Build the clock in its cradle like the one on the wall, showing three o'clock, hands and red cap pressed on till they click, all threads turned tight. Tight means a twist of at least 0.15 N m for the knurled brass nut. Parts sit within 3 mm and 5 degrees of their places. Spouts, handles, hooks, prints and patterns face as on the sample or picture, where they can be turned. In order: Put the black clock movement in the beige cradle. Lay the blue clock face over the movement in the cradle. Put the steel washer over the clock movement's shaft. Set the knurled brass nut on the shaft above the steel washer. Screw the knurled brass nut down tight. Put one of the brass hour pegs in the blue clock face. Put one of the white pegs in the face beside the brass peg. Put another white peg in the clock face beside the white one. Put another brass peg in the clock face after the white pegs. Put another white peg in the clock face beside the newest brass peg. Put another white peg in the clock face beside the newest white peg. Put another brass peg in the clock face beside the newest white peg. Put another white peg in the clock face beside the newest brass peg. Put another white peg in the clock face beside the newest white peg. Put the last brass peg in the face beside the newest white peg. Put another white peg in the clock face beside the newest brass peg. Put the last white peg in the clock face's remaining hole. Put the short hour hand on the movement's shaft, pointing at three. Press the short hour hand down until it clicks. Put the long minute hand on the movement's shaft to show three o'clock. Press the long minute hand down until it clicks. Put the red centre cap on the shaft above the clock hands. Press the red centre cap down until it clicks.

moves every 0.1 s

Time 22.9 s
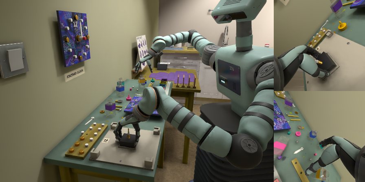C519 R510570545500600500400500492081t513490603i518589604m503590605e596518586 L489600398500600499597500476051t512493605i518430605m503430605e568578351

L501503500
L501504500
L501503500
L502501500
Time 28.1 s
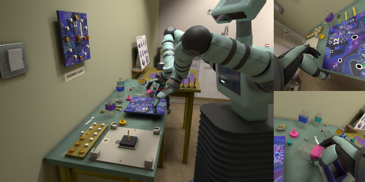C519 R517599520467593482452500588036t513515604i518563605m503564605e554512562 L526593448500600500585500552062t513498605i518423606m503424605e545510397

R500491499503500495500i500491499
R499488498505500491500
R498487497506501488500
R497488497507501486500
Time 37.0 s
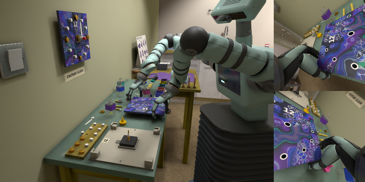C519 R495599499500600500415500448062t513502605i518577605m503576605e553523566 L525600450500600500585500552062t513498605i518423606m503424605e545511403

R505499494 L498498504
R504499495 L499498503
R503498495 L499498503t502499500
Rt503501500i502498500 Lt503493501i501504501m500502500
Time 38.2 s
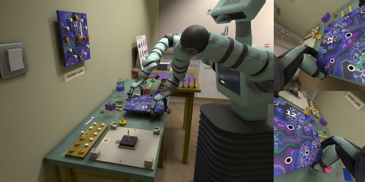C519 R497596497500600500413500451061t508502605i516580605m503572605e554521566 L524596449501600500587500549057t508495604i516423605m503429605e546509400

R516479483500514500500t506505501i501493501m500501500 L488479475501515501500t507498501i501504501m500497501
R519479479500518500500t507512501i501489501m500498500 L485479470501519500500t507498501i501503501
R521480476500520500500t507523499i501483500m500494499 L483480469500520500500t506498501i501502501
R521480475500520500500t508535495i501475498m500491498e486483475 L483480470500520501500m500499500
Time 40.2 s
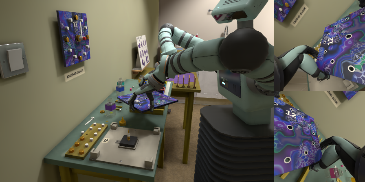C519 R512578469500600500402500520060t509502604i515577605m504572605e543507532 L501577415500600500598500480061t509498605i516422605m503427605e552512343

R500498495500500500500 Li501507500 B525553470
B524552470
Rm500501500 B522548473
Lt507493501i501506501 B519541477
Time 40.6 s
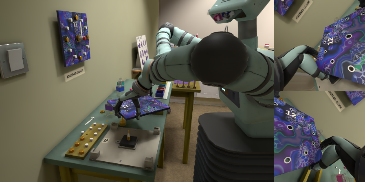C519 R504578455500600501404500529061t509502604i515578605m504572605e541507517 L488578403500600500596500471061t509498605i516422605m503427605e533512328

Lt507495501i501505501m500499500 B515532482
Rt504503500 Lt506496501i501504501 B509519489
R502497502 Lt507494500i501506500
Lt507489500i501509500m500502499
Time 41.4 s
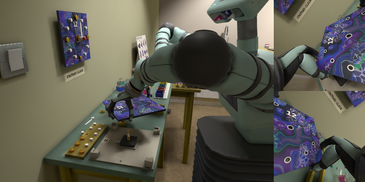C519 R501578452500600500405500533061t509501604i515578605m504573605e540507511 L483578400500600500595500468056t510495604i516423605m503431604e524512323

Lt506496501i501506501m500497501
Lt506497501i502505501m500497501
Lt506497500i502504500
Lt505497500i502503500m500498500
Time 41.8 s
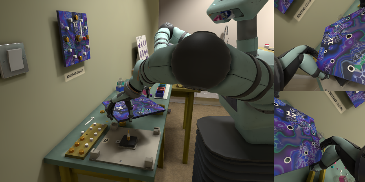C519 R500578451500600500405500532061t509501604i515578605m504573605e540507511 L483578400500600500595500468060t510498604i515423605m503427606e524512322

R501498497 Lt505498500
R502499494500502500500 L499499499500502500500
R504500490500505500500 L496500497500505500500t504498501i502502501
R507500483500509501500 L493501493501510500500
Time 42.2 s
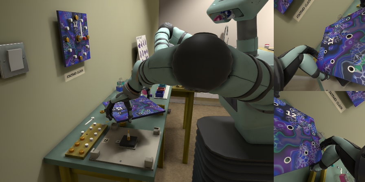C519 R501578449501600500407500536061t509501604i515578605m504573605e538506509 L481578399500600500594500465062t510499604i516423605m503426605e525513321

R510501475500513501500 L489502489501514500500
R512503468500516500500 L486503486500517500500i502503500
R513504464500518500500 L485504486500519500500t505492501i502506500m500501500
R512504462499520500500 L485505487501520500500t505484500i501511500m500504499
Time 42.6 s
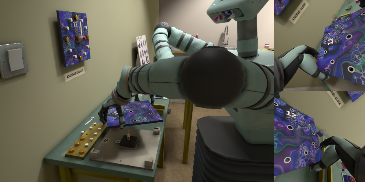C519 R506580437500600500418500557061t509501604i515578605m504573605e531506491 L475580393500600500582500443063t509499604i516422605m503426605e527518315

R511504461499520500500 L485504488501520500500t506478499i501515500m500506499
R511504460500519500500 L486504490501520501500t505481499i501513500m500504499
R510505462500518501500 L489505492500519501500t506489500i502510500m501500500
R508507467499516501500 L492507494500516500500t506494501i502507501m500497501
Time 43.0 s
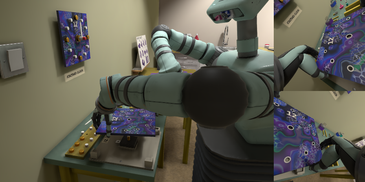C519 R511583421500600501438500579062t509501604i515578605m504573605e527510469 L468583387500600500562500422056t509495604i516423605m503431604e527524312

R505509475499512500500 L495509497501513500500t506497501i502506501
R503509487499506500500 L499509500t505498501i502505501m500497501
R501507496 L502507501500502500500t505498500i501504500m500498500
Li501503500m500498500
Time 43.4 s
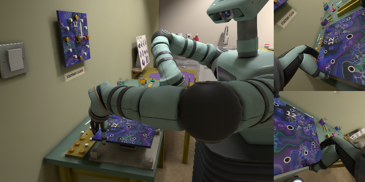C519 R512588414501600500448500585062t509501604i515578605m504573605e526514461 L465588385500600501553501415060t510498605i516423605m503427606e526529313

R500499500 Lt505497500
L503498502t504497501
Lt504498501i501502501
R499498500
hold
Lt505493501i502505500m500501500
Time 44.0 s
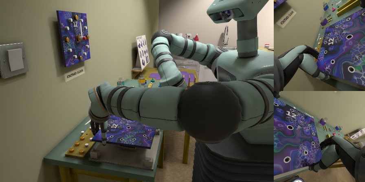C519 R512588413500600500447500585062t509501604i515578605m504573605e526515461 L465588385500600501553501415062t510499605i516423606m503426605e526529313

Lt505485500i501510500m500503499
Lt505476498i501516499m500506499
R499499501e498505503 L503500502t505474498i501517500m500507499
R498502501 L503502502t505482499i501514500m500504500
R498506500 L503506503500500500500t507491500i502510500m500499500
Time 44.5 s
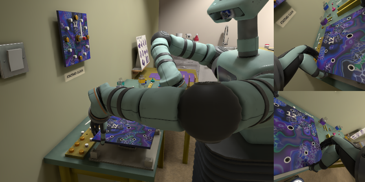C519 R512589414501600500448500585062t509501604i515578605m504573605e526516461 L465589385500600501553501415051t508491604i516424605m503432604e526529313

R499509500 L504510503t507496500i502507500
R499510500 L504510503t507499500i502506500m500496500
R499510500 L504510503t506499500i501504500
R499508500500499501500 L504508503t506499501m500497501
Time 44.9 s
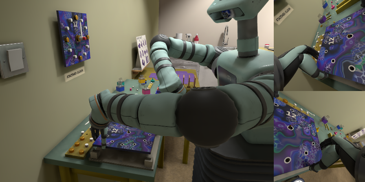C519 R512594414501600500448500585062t509501604i515578605m504573605e525519460 L465594385500600500553500415056t509495604i516425605m503429605e525532313

R499506500 L504506503i501502501
R499505500 L504505503t506498501
R500504500 L503505502i502502500
R500504500 L503504502t505498500
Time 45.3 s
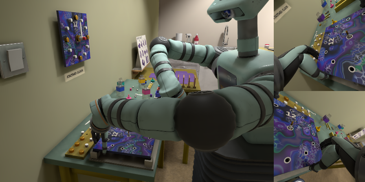C519 R512597414500600500447500585062t509501604i515578605m504573605e525522460 L465598385500600501553501415059t509497604i516424605m503427605e525533313

R499504500 L503503503i502502500m500499500
R499503500 L503503503
R499502500 L503502503
R500500501 L503501502
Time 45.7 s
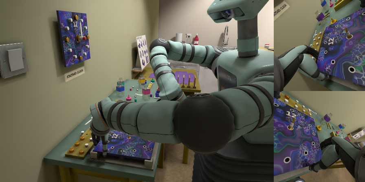C519 R512600414500600500447500585062t509501604i515578605m504573605e524523459 L465599385500600501553501415061t509499604i516423605m503426605e524535313

L503500502
R499499500
hold
hold
R502499503t502502500i502498500 L500500500t503498501i501502500
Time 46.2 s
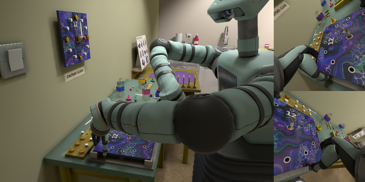C519 R512600414500600500447500585062t510501604i516578605m504573605e524523459 L465600385500600501553501415062t509499604i516423605m503426605e524535313

R506499505t500501500i500499500 L497499498t501499500i500501500
R507498505t499499500i499501500m500501500 L495498497t499501500i500499500m500499500
R506496504t499497500i499503500m500502500 L496495497t498502500i499497500m500498500
R504491504t501497500i501503500m500505500 L499489498t500503500i500497500m500495500e499493502
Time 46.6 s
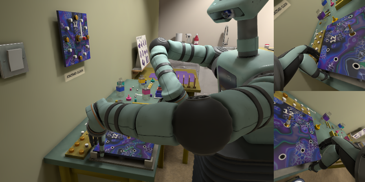C519 R514599415500600500447500585064t510500604i516579605m504574605e524522461 L463599384500600501553500415064t509500604i516422605m503425605e524535314

R501487505500501500500t502499500i502500500 L503482496500499500500t502502500i501499500e502489498
R493483515500504500500 L512479484500496500500t503500500
R486482526500506500500 L521478470500494500500
R482482534500507500500t501501501 L527479462500493500500
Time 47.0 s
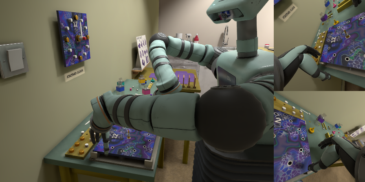C519 R510592423500600500452500588066t511499604i518578605m504578605e524518467 L469590374500600501558501419066t512500604i517421605m503421605e531529307

R481483537500509500500 L529482458499492500500
R481485537500509500500e503493532 L529483457499492499500
R482487533500508500500t501500500e503496526 L528482458500492499500
R487490524501505500500 L528482458500492499500
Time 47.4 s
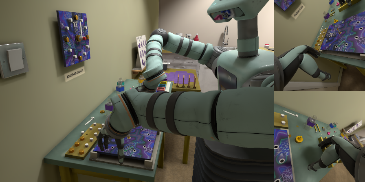C519 R501586438500600499464501593065t512500605i518578605m504578605e526513481 L481583355499600501568501427066t512500604i517421605m503421605e549522294

R492493515501503500500 L529482457500492499500
R497495507500502501500 L529480457499492499500
R500497503 L528480458499492499500
L527480460500492499500
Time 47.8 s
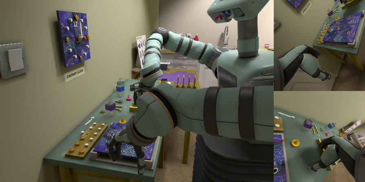C519 R500585441500600499466500594066t513500604i518578605m504578605e527512484 L493575336500600500577501436066t512500604i517421605m503421605e571518287

R501499501 L526482462500492499500
L520486471500494500500
L513490482499497500500
L506494491499499499500
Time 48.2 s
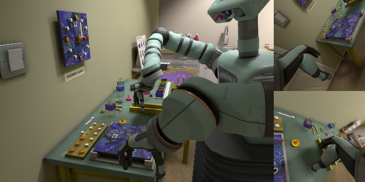C519 R500585441500600500466500594066t513500604i518578605m504578605e527512484 L500570325500600500581500442066t512500604i517421605m503421605e586516286

hold
hold
hold
hold
hold
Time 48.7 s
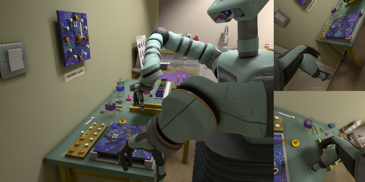C519 R500585441500600500466500594066t513500604i518578605m504578605e527512484 L500570325500600500581500442066t512500604i517421605m503421605e586516286

L502498502
R501499502
hold
hold
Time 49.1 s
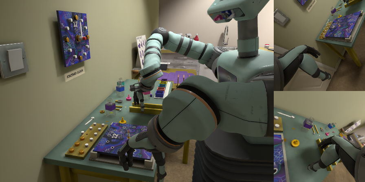C519 R500585441500600500466500594066t513500604i518578605m504578605e527512484 L501570325500600500581500442066t512500604i517421605m503421605e586516286

hold
R501498501i500501500
Rt500498500i499503500m500490499
Rt500494500i497507500m500469485
Rt500491499i496509499m501462469
Rt500492499m502471463
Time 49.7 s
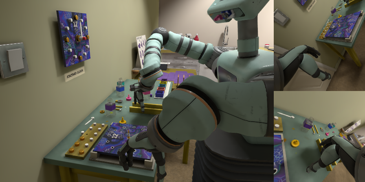C519 R500585441500600500466500594060t513493604i514587605m504544585e527512484 L501570325500600500581500442066t512500604i517421605m503421605e586516286

Rt500495499i498503499m502486474
hold
Rm500498494
Rm500500496
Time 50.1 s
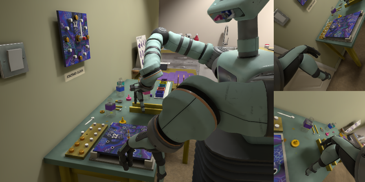C519 R500585441500600500466500594060t513490603i513588604m505536565e527512484 L501570325500600500581500442066t512500604i517421605m503421605e586516286

R499500507500501500500t500505501i499495501
R494503518500504500500t500509500i499490497
R489505529500506500500t500511495i500489495m500500499
R486506536500508500500t500513489i500488488
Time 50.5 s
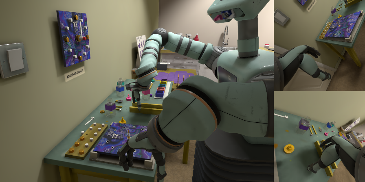C519 R496587450500600500472500596044t513500602i513577601m505537563e527513489 L501570325500600500581500442066t512500604i517421605m503421605e586516286

R484507539500509500500t500512487i500489488
R484507539500509500500t500511490i500490492
R485507539501508500500t500505498i500498500
R486507537501508501500t501515497i502487495m500500498
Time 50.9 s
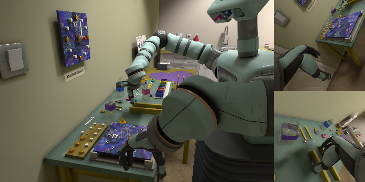C519 R488591467500600500485500599027t513512592i513567593m505537562e529516498 L501570325500600500581500442066t512500604i517421605m503421605e587516286

R486506536500508501500t500501499i500497499m500499500e503512517
R486506535500508500500t500502498i500500498m500500501 L501498501
R487506535500507500500i499504501m500500501
R487506534500507501500
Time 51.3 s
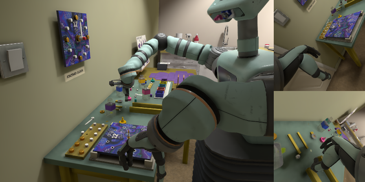C519 R482594482501600500497500600022t513515590i513564591m505537562e531520506 L500570325500600500581500442066t512500604i517421605m503421605e586516286

R487506532500507501500
R487506532501507501500
R488506531501507500500
R489505530500507500500
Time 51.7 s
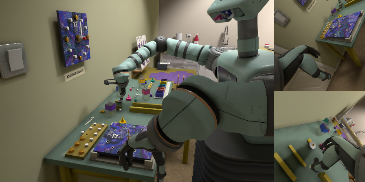C519 R476597496501600500508500600022t513515590i513564591m505537562e532523509 L500570325500600500581500442066t512500604i517421605m503421605e587516286

R490505526500505501500
R493505520500504501500
R496506514500503500500
R498507508500502500500
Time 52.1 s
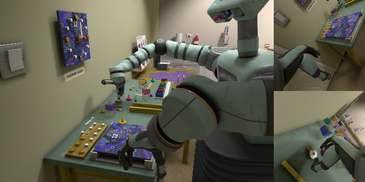C519 R472601504501600500514500599022t513515590i513564591m505537562e531527510 L501570325500600500581500442066t512500604i517421605m503421605e587516286

R499505504
hold
hold
hold
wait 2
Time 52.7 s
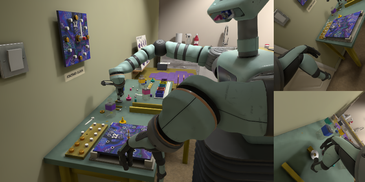C519 R472602504500600500515500599022t513515590i513564591m505537562e531528510 L501570325500600500581500442066t512500604i517421605m503421605e587516286

R502504501
R502509501500500501500
R501511501
R501510501
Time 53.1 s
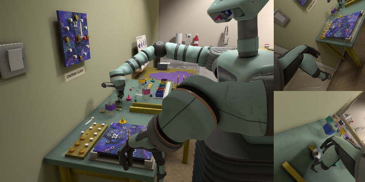C519 R472605505500600500514500599022t513515590i513564591m505537562e531530510 L501570325500600500581500442066t512500604i517421605m503421605e587516286

R502506501
hold
hold
hold
Rt501504500i500495500
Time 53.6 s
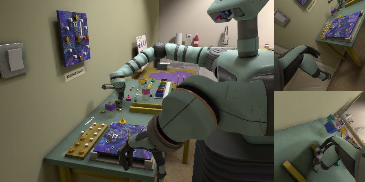C519 R472607505500600500515500599022t513515590i513564591m505537562e531531510 L501570325500600500581500442066t512500604i517421605m503421605e587516286

R501499501500501500500
hold
R501499501500500500500t501503500i501496500
Rt500499500i500499500
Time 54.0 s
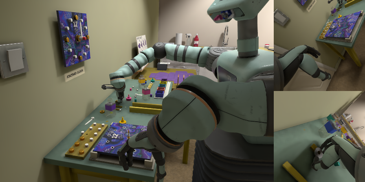C519 R472607505500600500515500599017t514519590i514559591m505537562e531532509 L500570325500600500581500442066t512500604i517421605m503421605e587516286

Rt500501499i501497499m500500499
Rt500504499i501495498m500500497
R501497500
R502491498500499500500t500506499i500494499m500500497
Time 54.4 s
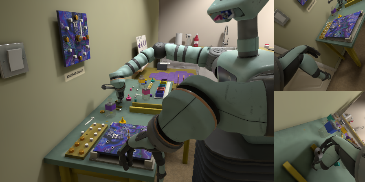C519 R472607505500600500515500599015t514519590i515558591m505537560e530531509 L500570325500600500581500442066t512500604i517421605m503421605e587516286

R503485493500498500500t500506499m500500497
R505485477500494500500
R507488461500489500500t501507498i501494499m500500497
R509491452500487500500i501494498
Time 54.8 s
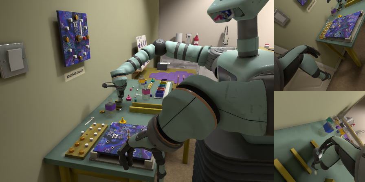C519 R474602495500600500505500600014t514520591i514556591m505537557e530526507 L501570325500600500581500442066t512500604i517421605m503421605e587516286

R510491448500487500500t501508497m500500497e493496483
R509491448500487500500e492496479
R509492449499487499500e492495476
R509491450499486499500t501507497m500501498
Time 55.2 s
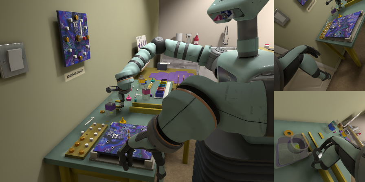C519 R478599471500600500485500599014t514520591i514556591m505537554e527524498 L500570325500600500581500442066t512500604i517421605m503421605e587516286

R510491450500486500500
R510491449500487500500
R510491449499487500500
R509491449499486500500
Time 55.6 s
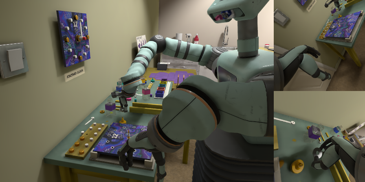C519 R481595449500600501465499594014t514520591i514556591m505538553e524521485 L501570325500600500581500442066t512500604i517421605m503421605e586516286

R509491449500486500500
R510491449500487500500e498502466
R509491450499487500500e500502468
R509492450499486500500e502501465
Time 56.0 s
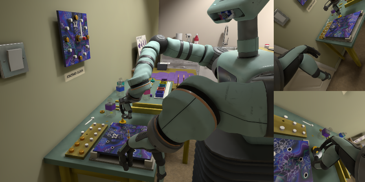C519 R485592425500600501446499584014t514520591i514556591m505538553e524520469 L501570325500600500581500442066t512500604i517421605m503421605e586516286

R509491450499486500500
R510491451499487500500
R509493455500488500500
R506499469500491501500
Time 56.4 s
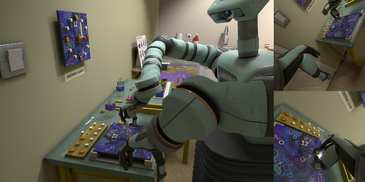C519 R489589404500600501430500572014t514520591i514556591m505538553e527520453 L501570325500600500581500442066t512500604i517421605m503421605e586516286

R504504484499496501500
R502504495
R501500500499499500500
hold
